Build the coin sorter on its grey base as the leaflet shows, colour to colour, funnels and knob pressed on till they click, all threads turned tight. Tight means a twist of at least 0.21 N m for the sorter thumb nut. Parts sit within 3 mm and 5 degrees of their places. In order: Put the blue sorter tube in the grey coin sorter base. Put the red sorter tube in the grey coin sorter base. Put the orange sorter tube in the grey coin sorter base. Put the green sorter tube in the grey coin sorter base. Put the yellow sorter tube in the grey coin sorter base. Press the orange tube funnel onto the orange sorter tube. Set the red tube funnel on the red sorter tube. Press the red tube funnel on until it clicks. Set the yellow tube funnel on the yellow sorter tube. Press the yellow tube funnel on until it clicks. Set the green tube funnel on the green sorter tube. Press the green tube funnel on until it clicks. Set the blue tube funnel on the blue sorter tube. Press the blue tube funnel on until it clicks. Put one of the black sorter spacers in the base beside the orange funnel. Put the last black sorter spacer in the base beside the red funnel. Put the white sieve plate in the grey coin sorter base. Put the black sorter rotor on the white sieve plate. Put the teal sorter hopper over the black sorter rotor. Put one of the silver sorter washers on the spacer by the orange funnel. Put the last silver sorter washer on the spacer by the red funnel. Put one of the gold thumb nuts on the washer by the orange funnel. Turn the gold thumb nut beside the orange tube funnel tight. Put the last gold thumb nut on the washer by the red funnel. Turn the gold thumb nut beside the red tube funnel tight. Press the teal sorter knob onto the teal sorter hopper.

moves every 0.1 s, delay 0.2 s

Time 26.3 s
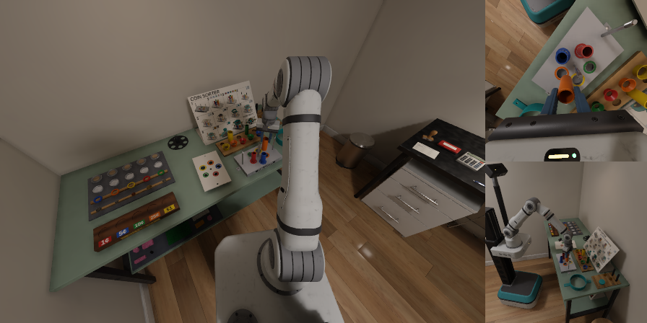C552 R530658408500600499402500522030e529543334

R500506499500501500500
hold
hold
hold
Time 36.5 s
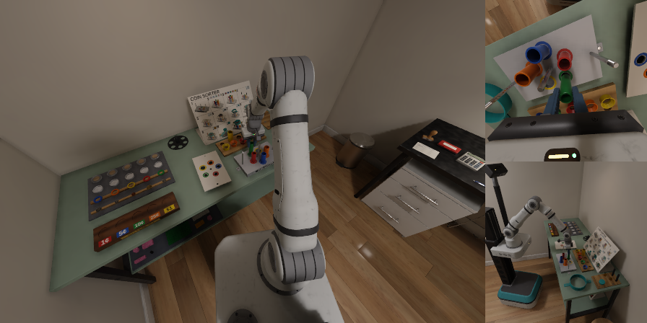C552 R510664407497600509404500470024e520543333

R500505499
R500506499
R500506500
R500506500
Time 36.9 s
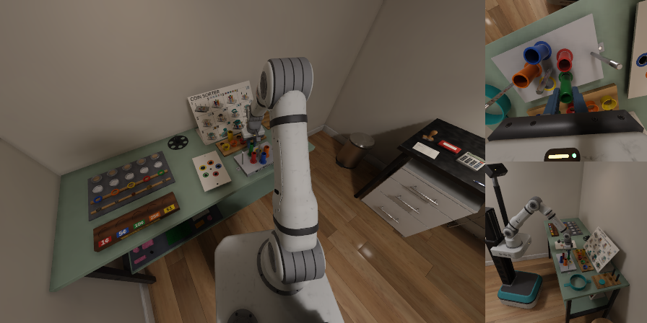C552 R510666407497600509404500470024e520544334

R500505500
R500505500
R501505500
R501505500
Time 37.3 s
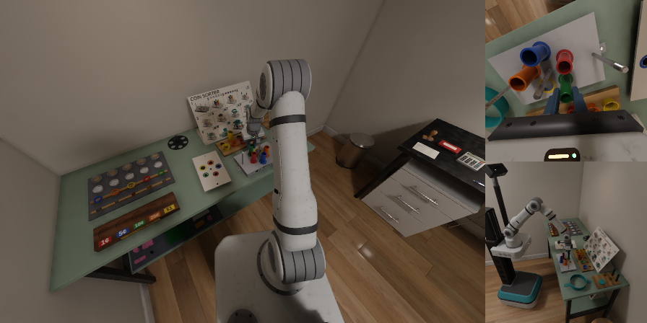C552 R510669407497600509405500470024e519545336

R500504500
R500503500
hold
hold
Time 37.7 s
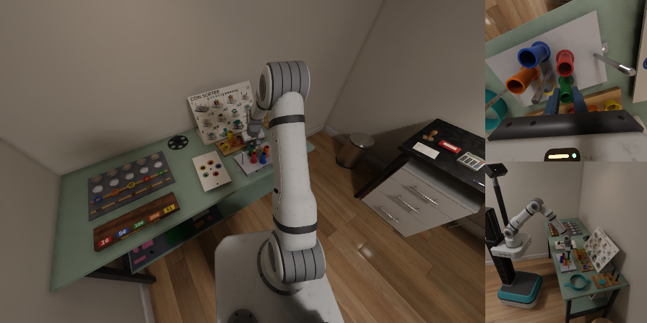C552 R510671407497600509404500470024e519546336

R500500500501500500520
hold
hold
hold
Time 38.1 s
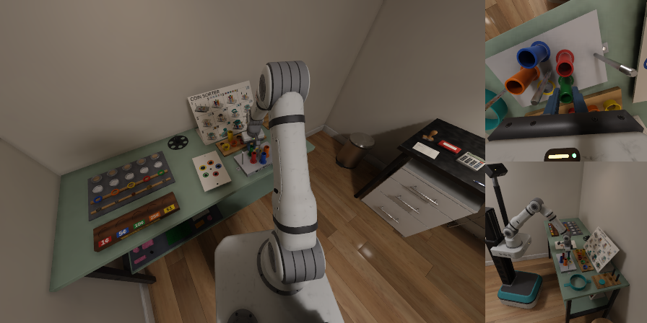C552 R510671407497599510405500470029e519546336

R500500499
hold
R500498500
R500494500
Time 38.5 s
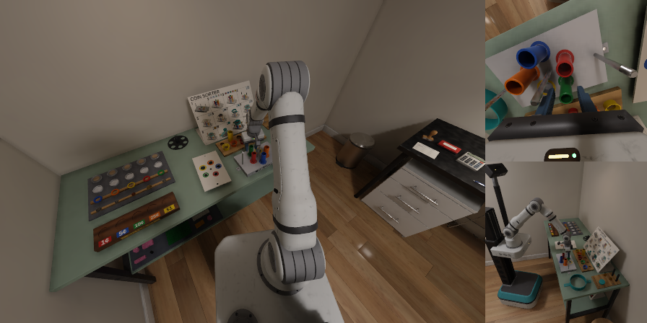C552 R510671407497599510405500470044e519546336

R500488500
R500483500499500500500
R497479503
R490479510499500499500
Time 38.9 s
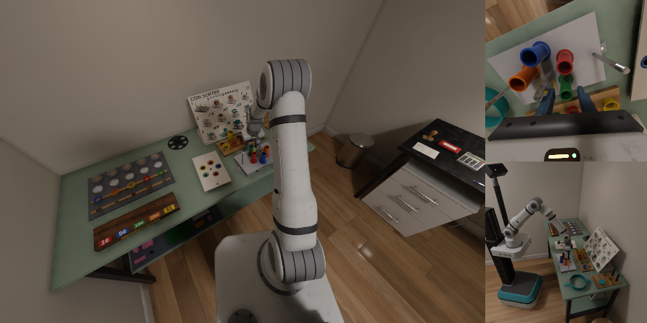C552 R510667407497599510405500470044e520544334

R481482519498499499500
R473490528497499499500
R468497534497499499500
R464502536497499499500
